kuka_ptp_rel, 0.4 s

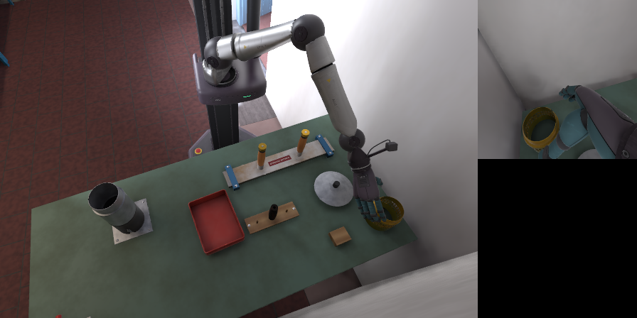R joints -54 61 -27 72 -30 3 117, 668 442 144, 25 60 -76, 92 -39 0, 96, tips 15 -18 120, 21 112 120, 4 112 122, -13 113 118, -28 110 98. Torso joints 675. Base. Camera 926 -69 987, -51 8 -86, 18 98 -2

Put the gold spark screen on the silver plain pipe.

PTP_REL {A1 0.58, A2 0.10, A3 0.74, A4 -0.41, A5 0.09, A6 -0.11, A7 -0.53}
